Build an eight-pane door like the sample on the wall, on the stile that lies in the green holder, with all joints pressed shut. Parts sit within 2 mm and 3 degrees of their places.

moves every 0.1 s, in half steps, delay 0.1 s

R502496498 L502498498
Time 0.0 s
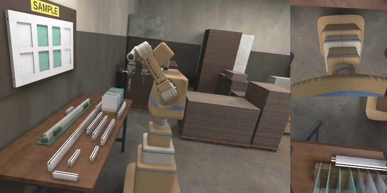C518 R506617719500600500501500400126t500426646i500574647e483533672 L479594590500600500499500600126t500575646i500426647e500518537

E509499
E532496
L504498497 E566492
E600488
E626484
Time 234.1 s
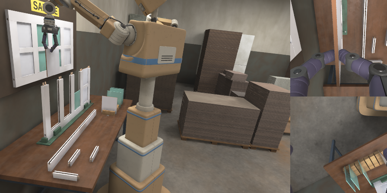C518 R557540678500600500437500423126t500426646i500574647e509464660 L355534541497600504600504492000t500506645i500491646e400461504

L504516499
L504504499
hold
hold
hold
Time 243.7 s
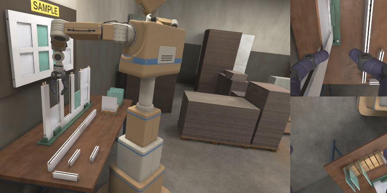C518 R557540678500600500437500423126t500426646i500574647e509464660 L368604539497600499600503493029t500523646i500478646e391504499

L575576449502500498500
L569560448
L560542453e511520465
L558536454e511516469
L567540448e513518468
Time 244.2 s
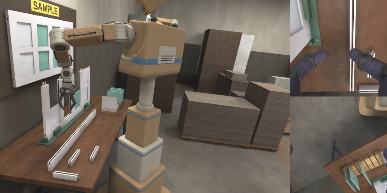C518 R557540678500600500437500423126t500426646i500574647e509464660 L386623528498600500600502494029t500523646i500478646e394514489

L581548436500498498500e521530455
L590552431e528538450
L596558426e529538454
L596560430
L598560430e536544463
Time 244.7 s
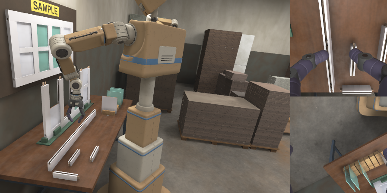C518 R557540678500600500437500423126t500426646i500574647e509464660 L406636512499600500600501494029t500523646i500478646e400522478

L598558432500500498500
L598558432
L590554441
L579546447e541544482
L556532462
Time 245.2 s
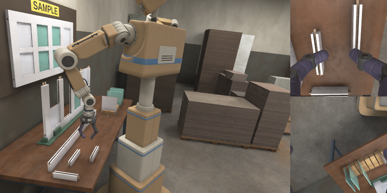C518 R557540678500600500437500423126t500426646i500574647e509464660 L430652494500600499600500495029t500523646i500478646e409534471

L534518477
L516508490
L509502497
hold
hold
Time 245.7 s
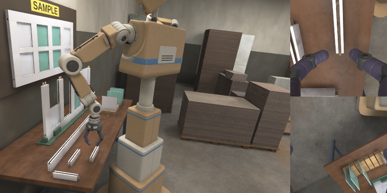C518 R557540678500600500437500423126t500426646i500574647e508464660 L439657489500600500600500495029t500523646i500478646e414539469

hold
hold
hold
L500498500
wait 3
L502510500500498500500
L502526500
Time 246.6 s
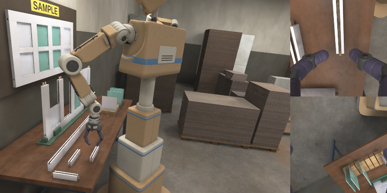C518 R557540678500600500437500423126t500426646i500574647e508464660 L439658489500600500600500495029t500523646i500478646e414539469

L504548501
L504566503
L504568503
L502558500
L502544498
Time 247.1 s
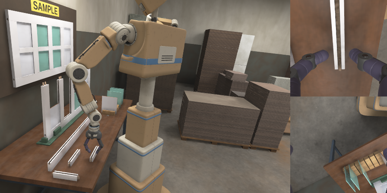C518 R557540678500600500437500423126t500426646i500574647e508464660 L439672490500600500600500495029t500523646i500478646e419549475

L502528498
L502512500
hold
hold
Lt500495500i500504500
hold
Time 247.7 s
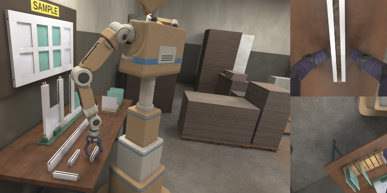C518 R557540678500600500437500423126t500426646i500574647e508464660 L439678490500600500600500495029t500523646i500478646e424554479

hold
Lt500495500i500504500
Li500504500
Lt500496500
Lt500499500i500499500
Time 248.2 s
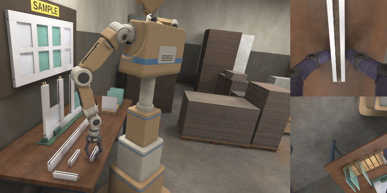C518 R557540678500600500437500423126t500426646i500574647e508464660 L439678490500600500600500495017t500516646i500483646e424554479

Lt500488495i500517493
Lt500476487i500534481
Lt500469481i500544470
L502498498
hold
hold
